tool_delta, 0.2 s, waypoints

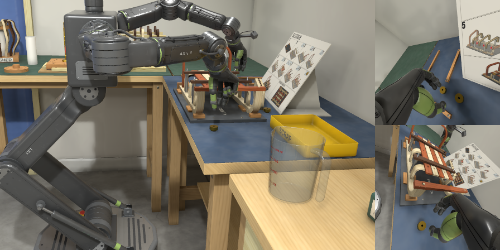R 109 337 1192, 0 100 1, 49 -1 87, 33, tips 15 23 124, 24 71 125, 6 72 125, -10 40 65, -21 39 59. L 251 336 1794, -1 100 0, -48 0 -88, 37, tips 15 -22 124, 23 -73 125, 7 -73 125, -10 -40 66, -22 -39 59. Base. Camera 1264, 1 33 95, 100 -4 0

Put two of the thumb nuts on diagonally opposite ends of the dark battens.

R504488551501500512505t500498500i500502501m500502501r500500501l500500501 L484459552500500514501t500502500i500500500m499500500r500500500l500500501 B500500500
